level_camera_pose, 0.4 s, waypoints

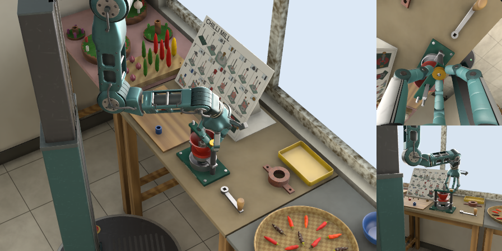R 85 1426 1456, -4 100 7, -82 0 -57, 29, tips 0 -23 151, 20 11 152, -20 11 153. Base. Camera 1590, 0 68 73, 100 0 0
R521857614496600507418500443029t500500500i500500500m500500500 B500500500

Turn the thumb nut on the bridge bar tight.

R522857614496600506486506401026i498499501m503498500
